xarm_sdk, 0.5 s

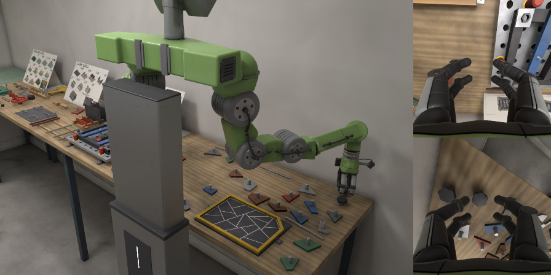R 557 -411 78, 0 0 -100, -88 -48 0, 43, tips 19 -30 146, 18 30 146, -18 30 146, -18 -30 146. L 276 551 155, -1 0 -100, 2 100 0, 39, tips 18 27 146, 18 -28 146, -18 -27 146, -18 27 146. Base. Camera -758 -808 873, 69 59 -41, 65 -76 0
right.set_servo_cartesian([556.9, -411.4, 78.4, 179.8, 0.0, -61.5])
right.set_gripper_position(293)
right.move_thumb(18.8, -29.6, 146.1)
right.move_index(18.4, 29.8, 146.4)
right.move_middle(-18.4, 30.2, 146.3)
right.move_ring(-18.4, -30.2, 146.3)
left.set_servo_cartesian([276.2, 551.2, 155.3, -179.9, -0.3, 178.7])
left.set_gripper_position(260)
left.move_thumb(18.1, 27.0, 146.2)
left.move_index(18.4, -27.6, 146.2)
left.move_middle(-18.4, -26.9, 146.4)
left.move_ring(-18.4, 26.9, 146.2)
base.move(0.0, 0.0, 0.0)

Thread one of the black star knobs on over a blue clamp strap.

right.set_servo_cartesian([561.5, -408.8, 41.0, 179.9, 0.2, -49.2])
right.set_gripper_position(223)
right.move_thumb(18.8, -24.5, 145.9)
right.move_index(18.4, 20.7, 145.1)
right.move_middle(-18.4, 21.5, 145.0)
right.move_ring(-18.4, -21.2, 145.0)
left.set_servo_cartesian([276.1, 551.0, 155.4, -179.9, -0.3, 178.7])
left.set_gripper_position(258)
left.move_thumb(18.1, 26.8, 146.2)
left.move_middle(-18.4, -27.0, 146.3)
left.move_ring(-18.4, 26.4, 146.1)
base.move(0.0, 0.2, 0.0)
